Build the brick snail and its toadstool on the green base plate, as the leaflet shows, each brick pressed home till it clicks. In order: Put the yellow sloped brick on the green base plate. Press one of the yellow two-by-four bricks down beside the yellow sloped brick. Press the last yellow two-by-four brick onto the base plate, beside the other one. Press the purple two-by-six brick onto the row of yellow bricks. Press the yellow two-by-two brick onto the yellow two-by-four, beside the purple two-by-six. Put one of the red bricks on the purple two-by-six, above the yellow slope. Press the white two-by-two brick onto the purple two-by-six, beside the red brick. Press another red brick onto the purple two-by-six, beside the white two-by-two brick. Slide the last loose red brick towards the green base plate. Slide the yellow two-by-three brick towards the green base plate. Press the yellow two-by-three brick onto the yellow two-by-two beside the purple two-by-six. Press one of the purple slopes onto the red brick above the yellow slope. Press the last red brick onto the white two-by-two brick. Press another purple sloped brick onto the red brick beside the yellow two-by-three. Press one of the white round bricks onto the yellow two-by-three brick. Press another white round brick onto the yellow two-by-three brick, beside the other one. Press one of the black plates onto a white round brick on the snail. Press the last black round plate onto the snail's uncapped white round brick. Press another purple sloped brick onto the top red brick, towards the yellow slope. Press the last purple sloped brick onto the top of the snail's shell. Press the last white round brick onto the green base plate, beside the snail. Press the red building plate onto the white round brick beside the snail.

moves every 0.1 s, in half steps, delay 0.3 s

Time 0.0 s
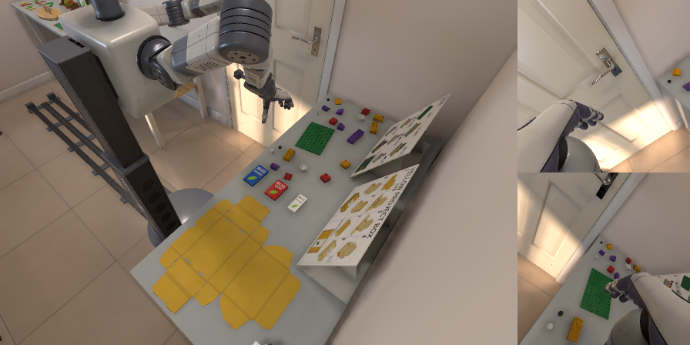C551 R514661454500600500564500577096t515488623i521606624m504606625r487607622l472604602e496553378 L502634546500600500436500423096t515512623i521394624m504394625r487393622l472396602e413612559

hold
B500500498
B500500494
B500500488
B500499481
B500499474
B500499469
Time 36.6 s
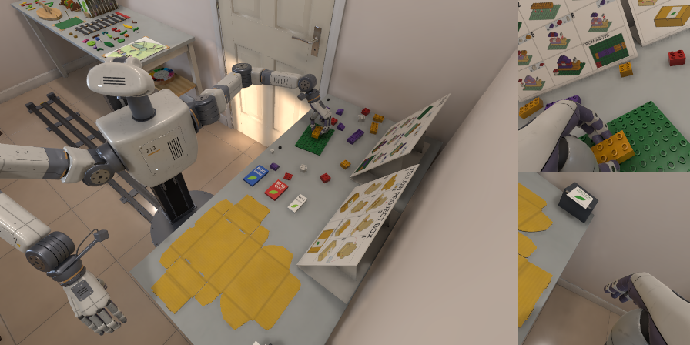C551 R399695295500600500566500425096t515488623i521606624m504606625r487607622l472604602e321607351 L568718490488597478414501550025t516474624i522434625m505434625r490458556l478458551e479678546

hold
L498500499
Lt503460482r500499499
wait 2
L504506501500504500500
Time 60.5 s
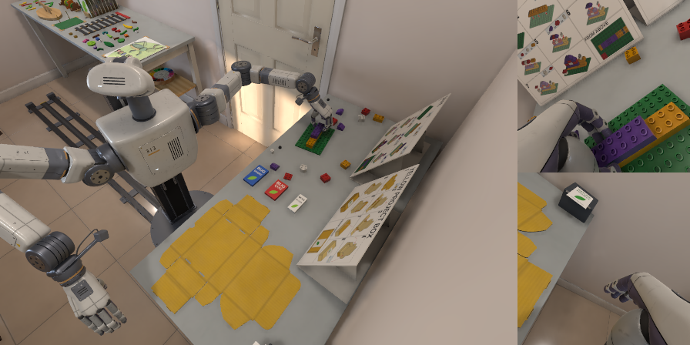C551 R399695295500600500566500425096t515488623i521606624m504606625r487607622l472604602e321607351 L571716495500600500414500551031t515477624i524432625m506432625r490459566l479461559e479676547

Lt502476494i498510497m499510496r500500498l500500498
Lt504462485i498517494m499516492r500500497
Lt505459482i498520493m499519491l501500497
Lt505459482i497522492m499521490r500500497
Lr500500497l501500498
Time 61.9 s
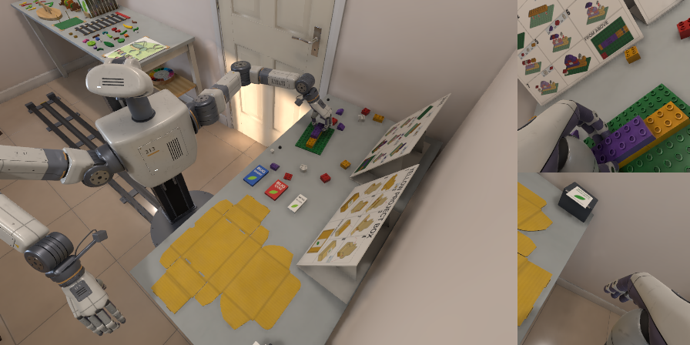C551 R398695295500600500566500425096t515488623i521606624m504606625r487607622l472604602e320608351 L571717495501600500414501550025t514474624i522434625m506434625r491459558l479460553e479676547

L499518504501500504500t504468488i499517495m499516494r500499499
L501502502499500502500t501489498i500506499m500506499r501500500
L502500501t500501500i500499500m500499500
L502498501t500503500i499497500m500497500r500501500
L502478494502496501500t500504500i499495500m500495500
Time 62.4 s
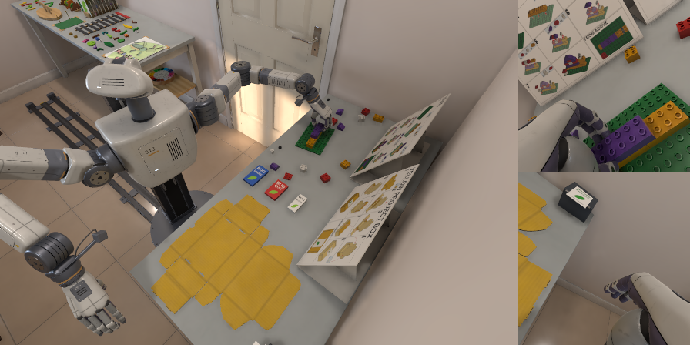C551 R399695295500600500566500425096t515488623i521606624m504606625r487607622l472604602e320608351 L571717495500600500414500551026t515475624i523434625m506434625r490458557l478459552e479676547

L506458485500490500500t500510500i500488500m500488500r499501504l500502502
L518458457500472500500t500508500i501491500m500491500l501503503
L529474431500454500500t500504500i501495500l500501505e558484472
L537488413500442500500r500499504l500500504e578484457
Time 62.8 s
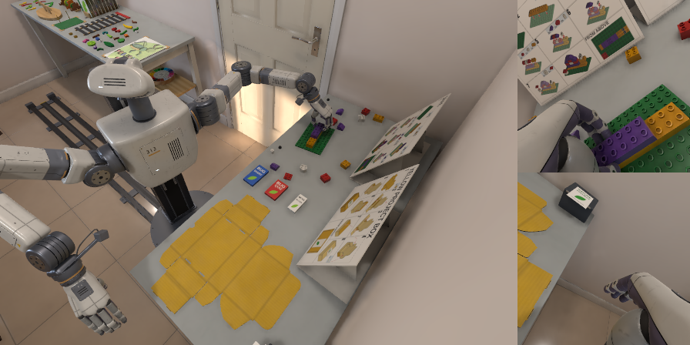C551 R399695295500600500566500425096t515488623i521606624m504606625r487607622l472604602e320608351 L572714495500600500413500549034t515479624i522430626m506430625r490459557l478459552e480675546

L540492409500440500500t500499500l500500503
L540498409500438500500t500499500r500499503l501501502
L538500407500438500500r500500502l500500502
L538504409501438498500l500500502
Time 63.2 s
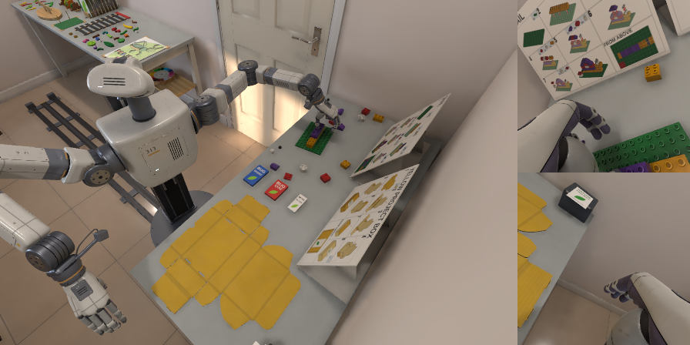C551 R399695295500600500566500425096t515488623i521606624m504606625r487607622l472604602e321607351 L578709481500600500402500519048t515485624i523423626m506422625r490459562l478461557e494672539

L537508411501438498500r500501501
L536512415500442500500r500501501
L535516418500446500500
L530520429500452500500
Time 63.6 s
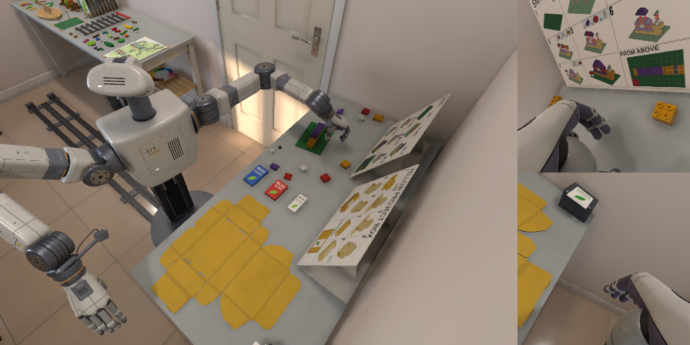C551 R399695295500600500566500425096t515488623i521606624m504606625r487607622l472604602e321607351 L585709463500600500403500476047t515484624i523423626m506422625r490459565l478461559e513667521

L524526442500460500500
L517532463500474500500
L508534479500486500500
L504522495
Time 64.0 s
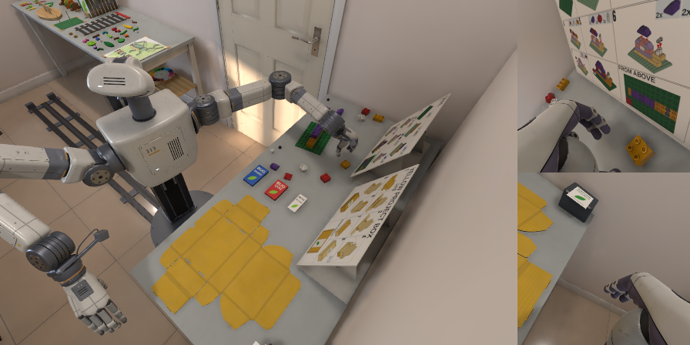C551 R399695295500600500566500425096t515488623i521606624m504606625r487607622l472604602e321607351 L592712447500600500418500443047t515484624i523423626m506422625r490460566l478461560e526667500

L501508498
hold
hold
L499516502t500495500i500505500m500504500e499498502
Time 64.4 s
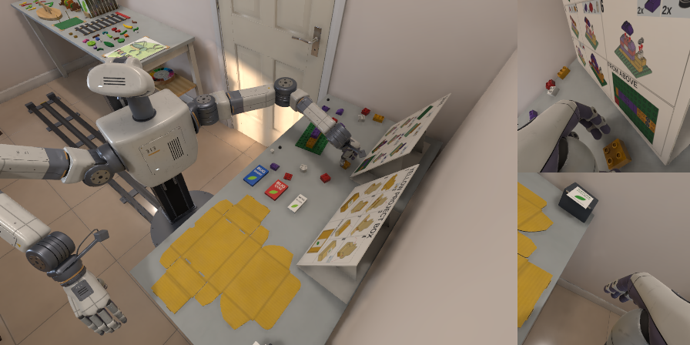C551 R399695295500600500566500425096t515488623i521606624m504606625r487607622l472604602e321607351 L594718443500600500423500436047t515484624i523423626m506422625r490460566l478461560e527668496

L499532502e501502502
L499532502t500495500i500506500m500504500e502504501
L500520500t500496500i500506500m500504500e500504500
Lt500496500i500506500m500504500
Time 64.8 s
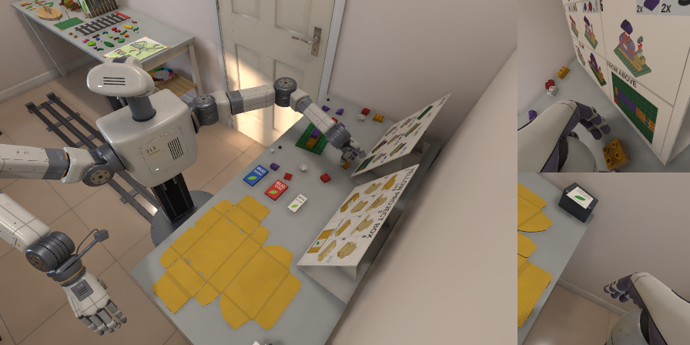C551 R399695295500600500566500425096t515488623i521606624m504606625r487607622l472604602e321607351 L594719443500600500423500436042t515482624i523425626m506424625r490460566l478461560e527668496

Lt500496500i500506500m500504500
Lt500496500i500506500m500504500
Lt500501500i500501500m500504501
Lm501504500
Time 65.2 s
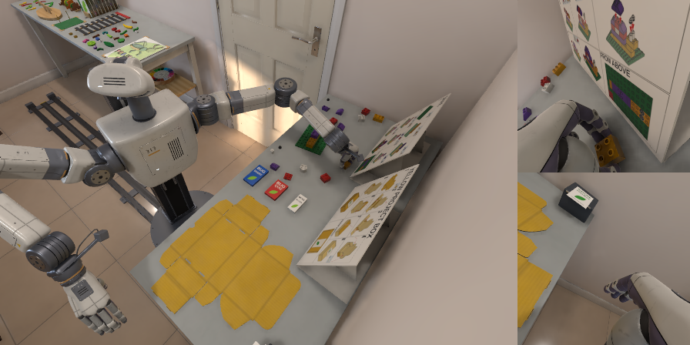C551 R399695295500600500566500425096t515488623i521606624m504606625r487607622l472604602e321607351 L594723443500600500423500436032t515477624i523432626m506429625r490460566l478461560e527668496

L499498502500502500500m501502500
L492486508500510500500t501484497i499509498m500504498r500500499l501500499
L481472517500520500500t503471492i499515496m499509496r500500497l501500497
L464468532500534500500t504464486i498519493m499514493
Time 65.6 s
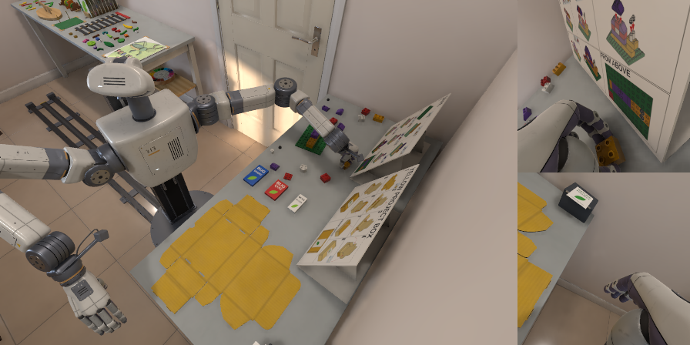C551 R399695295500600500566500425096t515488623i521606624m504606625r487607622l472604602e321607351 L594723443500600500423500436030t515479625i523434626m506433626r490460566l478461560e527668496

L453470543500546500500t504466487m499515493r500500497l501500497
L445474549498554499500t504466487i497520493m499516493r500500497l501499497
L442476550498558499500
L442478550500558500500m499515494r500500497l500500498
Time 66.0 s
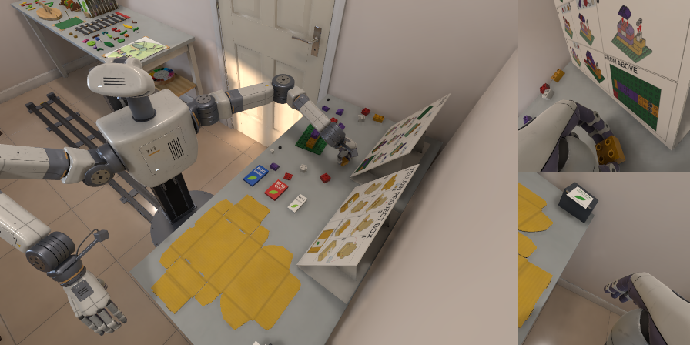C551 R399695295500600500566500425096t515488623i521606624m504606625r487607622l472604602e321607351 L589718448500600500413500450026t515475624i524435626m506434625r490460563l479461557e521668509

L442482550500558500500l500500498
L442484550500558500500r500499497l500500498e413512582
L442486550499558502500e413514575
L447488548499554502500r500499498l500499498e419516560
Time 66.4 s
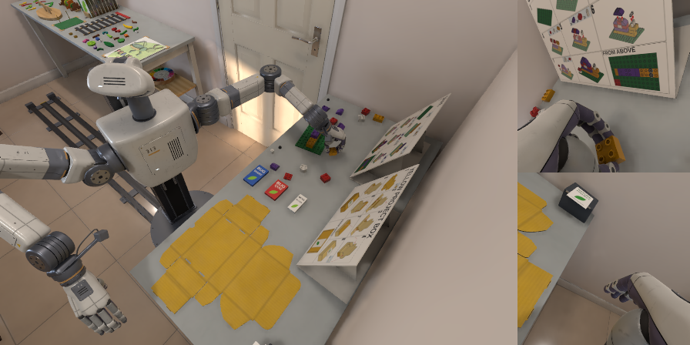C551 R399695295500600500566500425096t515488623i521606624m504606625r487607622l472604602e321607351 L577713458500600500401500488025t515475624i525435626m506434625r490460560l479461554e507668529

L452492545498550499500e421514551
L458496538500542500500e435512538
L464500532499536502500t505466487r499499499l500499499e449510527
L475510522499526502500
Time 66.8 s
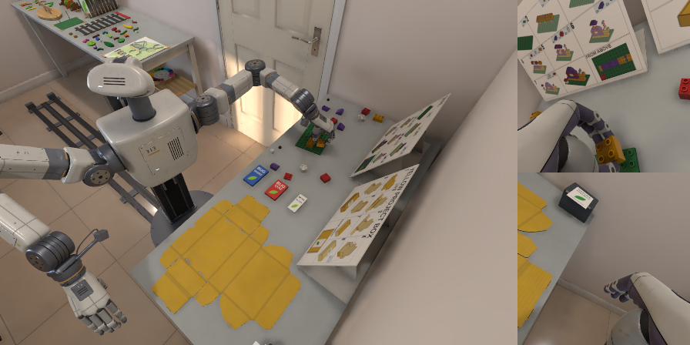C551 R399695295500600500566500425096t515488623i521606624m504606625r487607622l472604602e320607351 L565710469500600499405501531025t515475624i525435626m506434625r490459557l479460552e490671542

L484516514500516500500
L492516506500508500500
L497512503
hold
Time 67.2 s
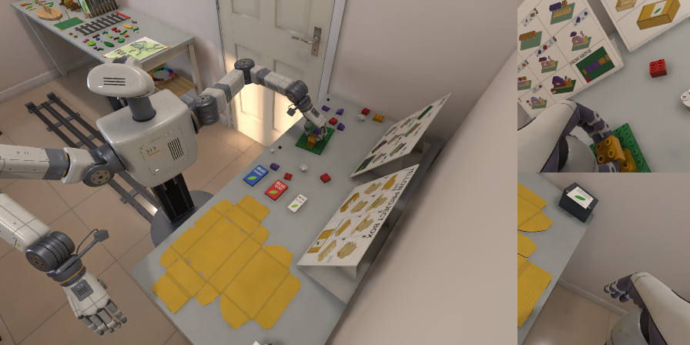C551 R399695295500600500566500425096t515488623i521606624m504606625r487607622l472604602e320608351 L559711473500600499412501548025t515475624i525435626m506434625r490458556l478459551e481673546

hold
hold
L504506499499494502500
L506514500499488504500
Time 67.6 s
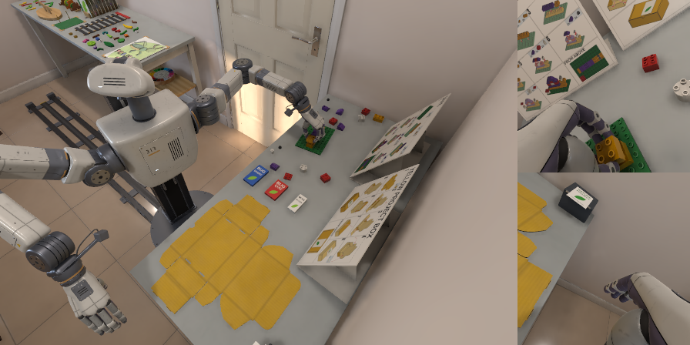C551 R399695295500600500566500425096t515488623i521606624m504606625r487607622l472604602e320608351 L559713474500600499413501550025t515475624i525435626m506434625r490458556l478459551e481673546

L504514499499490502500
L502510501
hold
L501502502
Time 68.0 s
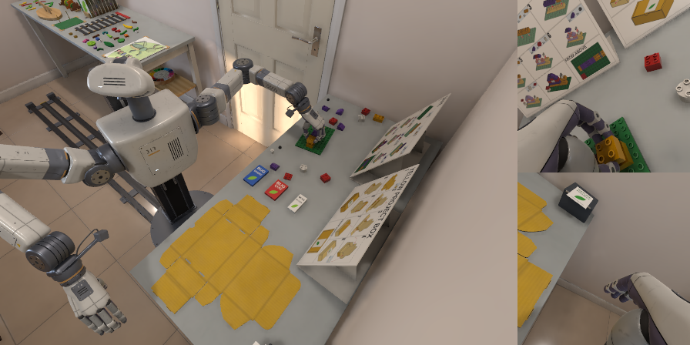C551 R399695295500600500566500425096t515488623i521606624m504606625r487607622l472604602e320608351 L559715474499600499411499545025t515475624i525435626m506434625r490458556l478459551e481672546

L499502502
L498502499
L498504501
hold
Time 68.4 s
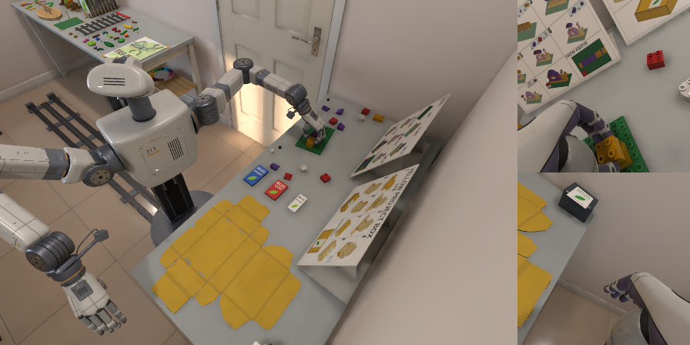C551 R399695295500600500566500425096t515488623i521606624m504606625r487607622l472604602e320608351 L559716474499600499411500545025t515475624i525435626m506434625r490458556l478459551e481672546

L499504502i496521492m500515494r500499500
L500508500
L498522501499498502500
L497532503501498504500
L497530503
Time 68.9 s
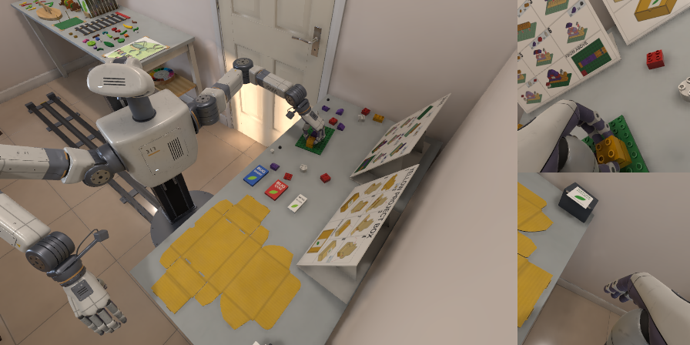C551 R399695295500600500566500425096t515488623i521606624m504606625r487607622l472604602e320608351 L559716474499600499411500545025t515475624i524435626m506434625r490458556l478459551e481672546

L497528503t504466487i498519494
hold
hold
L499514502501500502500t502482495i498510497m499508497
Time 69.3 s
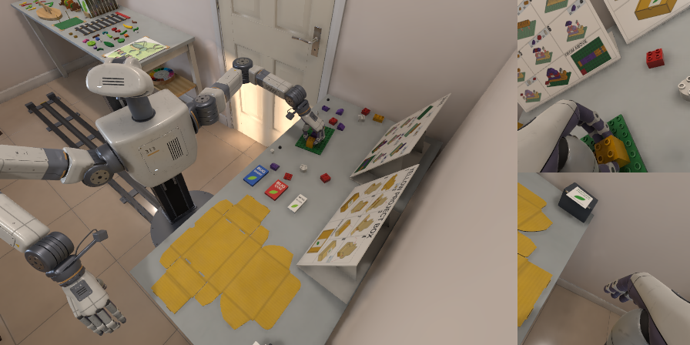C551 R398695295500600500566500425096t515488623i521606624m504606625r487607622l472604602e321607351 L559717474499600498410500544025t514475624i524435626m507434624r490457556l478459551e481672546

L500502500t500501500i499500500m500501500
L502500499500502500500t500502500i499498500m500498500
L502496501500500500500t500504500i500496500m500496500
L507478510500492500500t500508499i500488499m500489500r500501502l500501501e500506500
L517460521500480500500t501509499i500489499m500489500r500501504l501502505e505506497
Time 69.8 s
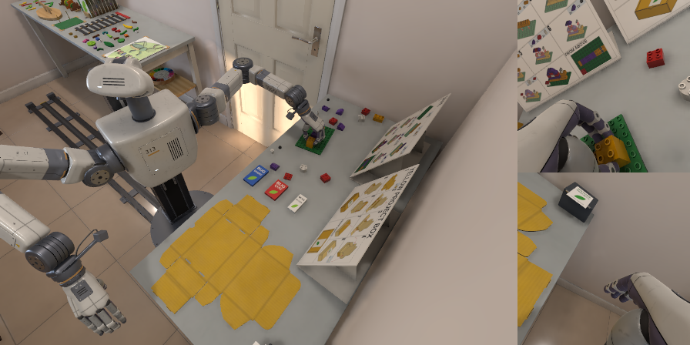C551 R399695295500600500566500425096t515488623i521606624m504606625r487607622l472604602e320608351 L559717474498600499410499544028t514477624i524434626m506433625r490457556l478459551e481672546

L534458541500464500500t501505500m500494500l500501504
L547464557500450500500i500498500r500501506l500501503
L554472567502442499500t500499501l501501504
L556480567502440499500r500501505
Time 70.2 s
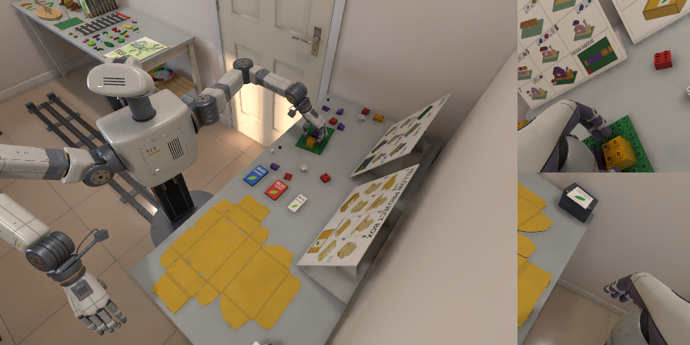C551 R399695295500600500566500425096t515488623i521606624m504606625r487607622l472604602e320608351 L561712477499600498407500536047t515485624i524423625m507422625r490458559l478460554e482672546

L556488567502440501500t500499500r500500502l501500504e524496488
L558494568502440501500t500499500r500500502l500500502e531496484
L558500568502440499500m500500501e534496481
L557506570502440499500
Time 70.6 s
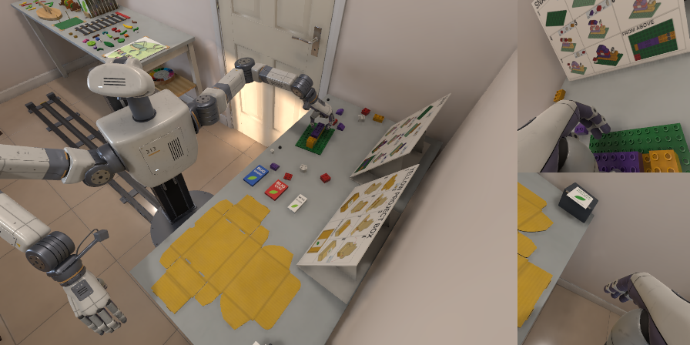C551 R399695295500600500566500425096t515488623i521606624m504606625r487607622l472604602e320608351 L572707490500600499400500496048t515485625i524422625m507422625r490460565l479461558e486671544

L554510567502442499500
L549520561502446501500
L542532551502454501500
L534542541502464501500
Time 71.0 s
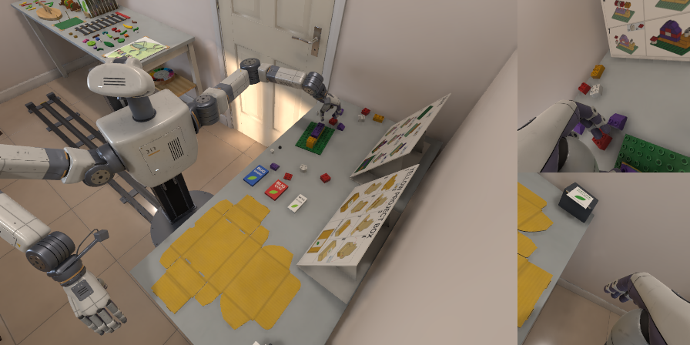C551 R399695295500600500566500425096t515488623i521606624m504606625r487607622l472604602e321607351 L584707504500600499410500456047t515484624i524422625m507422626r490459566l479461560e493669539

L520544524502478501500
L509540511501488498500
L503524503501496498500
hold
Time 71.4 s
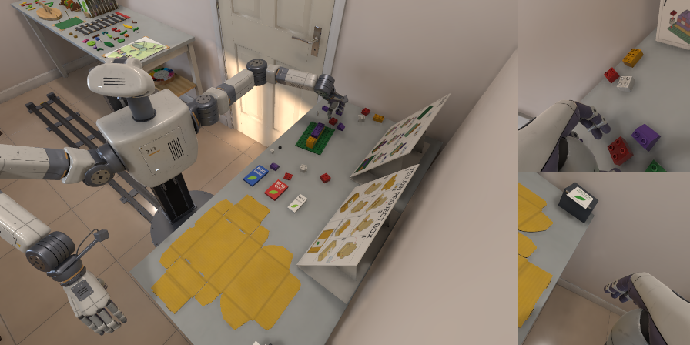C551 R399695295500600500566500425096t515488623i521606624m504606625r487607622l472604602e320607351 L592713514500600500427499431047t515484624i524422625m507422626r490459566l479461560e499668535

hold
hold
L498516499t500495500i500505500m500506500
L498530499
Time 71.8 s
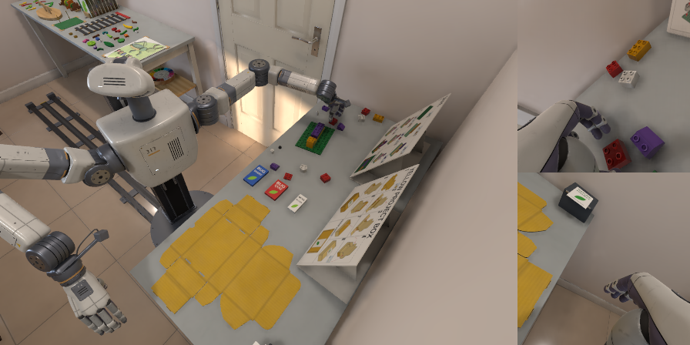C551 R399695295500600500566500425096t515488623i521606624m504606625r487607622l472604602e320607351 L592718515500600500429500429047t515484624i524422625m507422626r490459566l479461560e500668535

L500532500t500495500i500505500m500506500
L500520500500502500500t500496500i500505500m500506500
L500508500t500496500i500505500m500506500
Lt500496500i500505500m500506500
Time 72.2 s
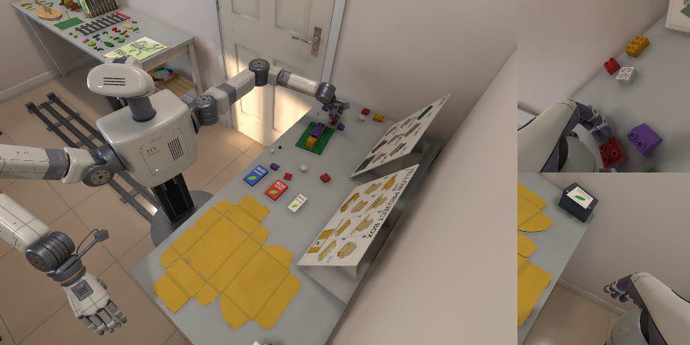C551 R399695295500600500566500425096t515488623i521606624m504606625r487607622l472604602e320607351 L592722515500600500429500429037t515479624i524427625m507428626r490459566l479461560e500668535

Lt500495500i500505500m500506499
Lt500501500i500505500m500501499
Lt500492498i499502499m500504498
L498498499t501479494i498507498m499510496r500500497l501499498
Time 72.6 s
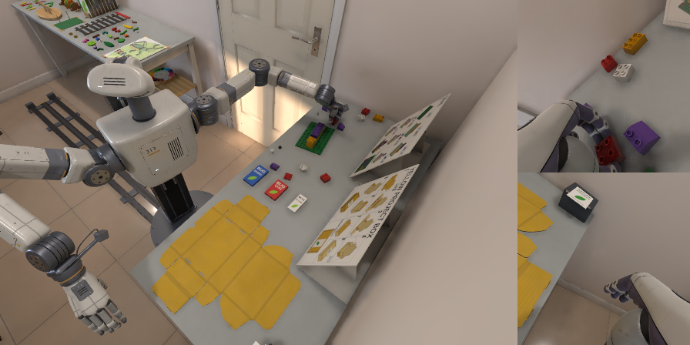C551 R399695295500600500566500425096t515488623i521606624m504606625r487607622l472604602e320607351 L592723515500600500429500430029t515477625i524433625m507434626r490459566l479461560e499668535

L491482493500496500500t503467488i498512496m499515494
L483462485500492500500t504466487i498516495m499517493r500500497l501500497
L466446472500486500500r500500497l501500497
L451444459500482500500t503468488m499518493e498504501
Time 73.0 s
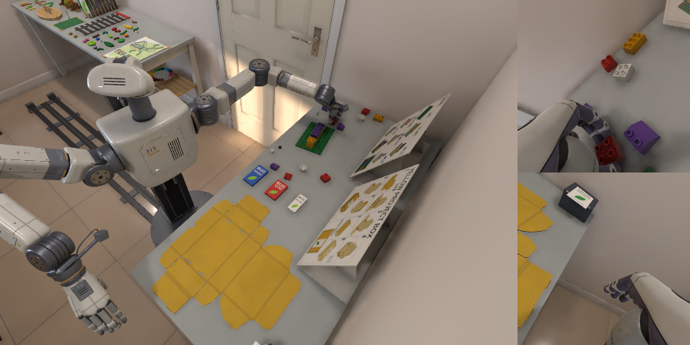C551 R399695295500600500566500425096t515488623i521606624m504606625r487607622l472604602e320607351 L592722515500600500429500429026t515475624i523433625m506434625r490459564l479461558e499668535

Re500498500 L443448453500478500500r500500497l500500498e500508500
L443454451500478500500r500500497l500500498
L448466454500480500500
L454478462499482502500r500499497l500499498
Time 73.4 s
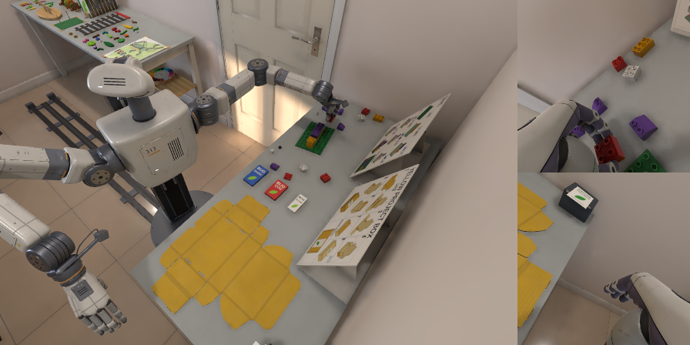C551 R399695295500600500566500425096t515488623i521606624m504606625r487607622l472604602e320608351 L583711507501600500438501421026t515474624i524433625m506434626r490460561l479461555e499669536

L466496472499486502500
L480510482499492502500
L492516492500496500500r500499499l500499499
L497510497
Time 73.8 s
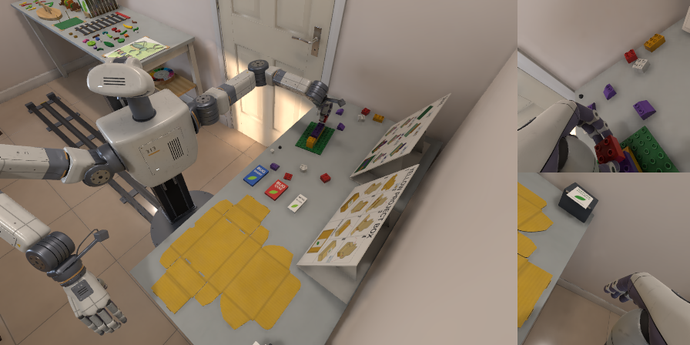C551 R399695295500600500566500425096t515488623i521606624m504606625r487607622l472604602e321607351 L574706500501600500449501414026t515474624i524433625m506434626r490459558l479460552e500669535

L500504500
L500502500499500502500r499499499l500499499
hold
hold
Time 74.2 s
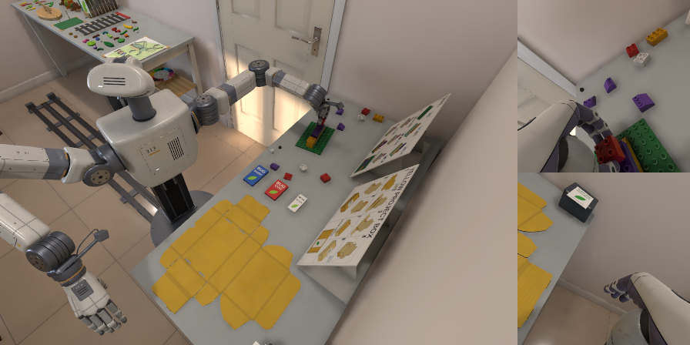C551 R399695295500600500566500425096t515488623i521606624m504606625r487607622l472604602e321607351 L573708499501600500450501413026t515474624i524433625m506434626r490458557l478459551e500669535

hold
L501506498504504501500
L501512498506508502500
L501514498504508501500
L502510501502504501500
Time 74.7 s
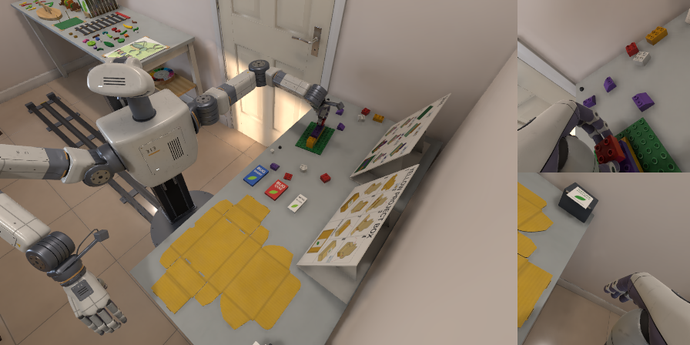C551 R399695295500600500566500425096t515488623i521606624m504606625r487607622l472604602e321607351 L573709499500600500450500413026t515474624i524433625m506434626r489457556l478458551e500669534

hold
L502502499
L502502501
L499502502
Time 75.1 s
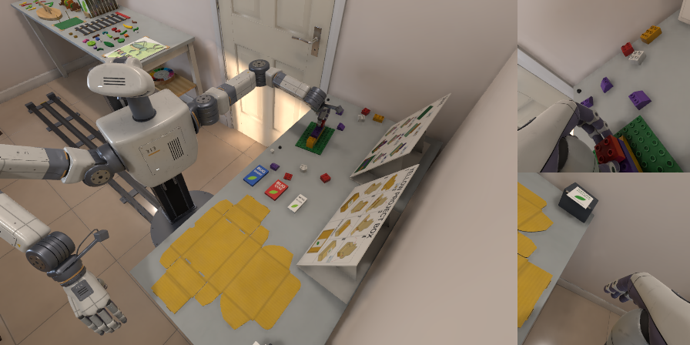C551 R399695295500600500566500425096t515488623i521606624m504606625r487607622l472604602e321607351 L573711498500600503447502416026t515474624i524434625m506434626r489457556l478458551e500668534

L501502504
L501502502
L502504501
L499508498
